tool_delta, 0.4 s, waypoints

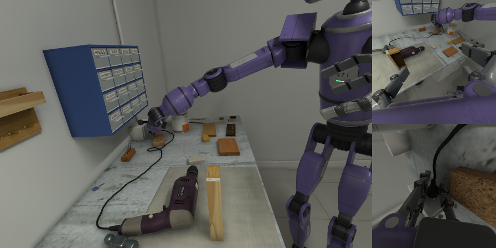R -241 428 1098, -26 60 75, -24 72 -65, 30. L 310 134 443, -61 48 63, 56 -30 77, 128. Camera 1331, -4 35 94, 99 10 0

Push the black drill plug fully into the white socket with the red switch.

R497501497503497498470 L500500500
